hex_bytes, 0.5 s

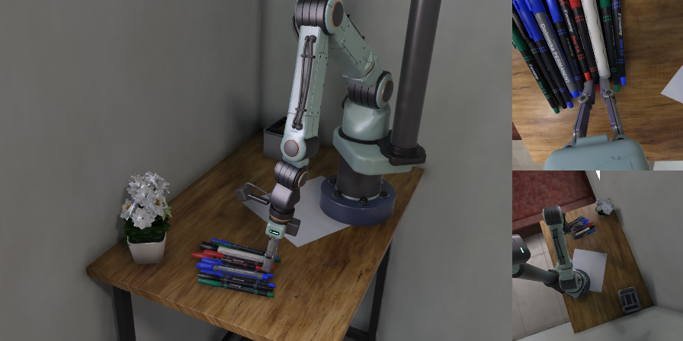R 36 642 840, -16 99 5, 29 0 96, 8. Camera 661, 1 47 88, 100 -2 0

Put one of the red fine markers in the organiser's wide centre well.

919A9C4C679074A6EDFFF
